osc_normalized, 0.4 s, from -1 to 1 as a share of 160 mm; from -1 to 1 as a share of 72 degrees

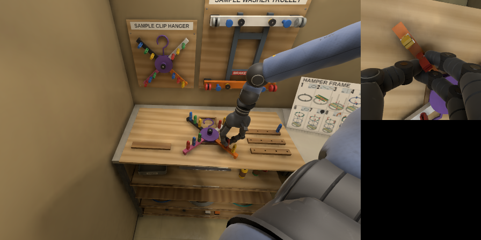R 479 -565 895, 1 18 -98, 53 83 16, 0, tips 0 -8 172, 15 14 177, -15 -1 173. Base. Head -32 41. Camera 133 -64 1546, 63 -39 -67, -53 -85 -1

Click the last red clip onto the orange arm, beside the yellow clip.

[0.005, -0.003, 0.068, 0.000, 0.000, 0.000, 1.00, 0.000, 0.000, 0.000, 0.000, 0.000, 0.000, 0.000, 0.000, 0.000, 0.000, 0.000, 0.000, 0.000, 0.000]
